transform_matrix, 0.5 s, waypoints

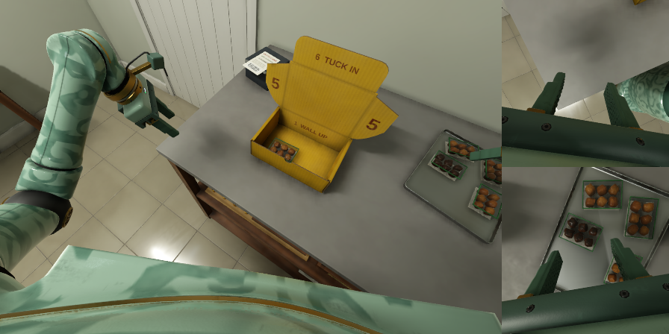R 485 -517 124, 43 -3 -90, -3 -100 2, 68. L 480 262 126, 18 -33 -93, -88 -47 -1, 55. Base. Head 8 61. Camera 156 9 534, 48 7 -87, 14 -99 0
right matrix: 0.904 -0.033 0.427 0.485 -0.023 -0.999 -0.031 -0.517 0.427 0.018 -0.904 0.124; gripper: 0.068
left matrix: 0.432 -0.884 0.181 0.480 -0.819 -0.468 -0.331 0.262 0.377 -0.006 -0.926 0.126; gripper: 0.055
base: 0.000 0.000 0.000
head: 0.141 1.061

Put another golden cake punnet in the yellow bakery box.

right matrix: 0.832 -0.331 0.446 0.522 -0.297 -0.943 -0.148 -0.634 0.470 -0.009 -0.883 0.091
left matrix: 0.432 -0.884 0.181 0.481 -0.820 -0.468 -0.330 0.262 0.377 -0.005 -0.926 0.126
